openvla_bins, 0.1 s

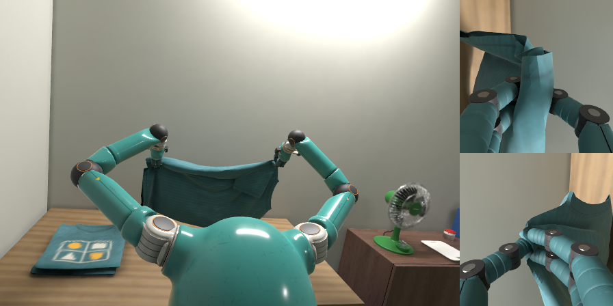R 225 46 1435, -24 47 85, 3 88 -47, 0, tips 0 -14 144, 12 -1 145, -12 -1 144. L -328 37 1315, -24 48 84, -2 -87 49, 0, tips 0 10 147, 12 -6 147, -12 -6 148. Base. Camera 669, 14 -97 -18

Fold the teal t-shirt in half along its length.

129 137 122 124 127 127 0 128 128 128 128 128 128 128 128 128 128 137 122 124 127 127 0 128 128 128 128 128 128 128 128 128 128 128 128
